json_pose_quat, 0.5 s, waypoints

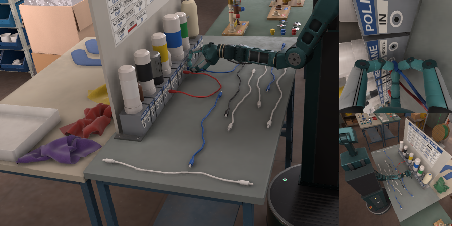R -4 -615 42, 27 -82 -51, 37 58 -73, 10, tips 0 -12 137, 13 7 137, -12 7 137. Base. Camera 1656 18 850, -79 -36 -50, -35 93 -12
{"arm": {"position": [-0.004, -0.615, 0.042], "rotation": [0.212, 0.103, 0.862, -0.448], "gripper": 0.010, "thumb": [0.000, -0.012, 0.137], "index": [0.013, 0.007, 0.137], "middle": [-0.012, 0.007, 0.137]}, "base": [0.000, 0.000, 0.000]}

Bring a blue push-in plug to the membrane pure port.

{"arm": {"position": [-0.005, -0.620, 0.044], "rotation": [0.209, 0.103, 0.862, -0.450], "gripper": 0.007, "thumb": [0.000, -0.011, 0.136], "index": [-0.011, -0.007, 0.112], "middle": [0.011, -0.007, 0.114]}, "base": [0.000, 0.000, -0.001]}
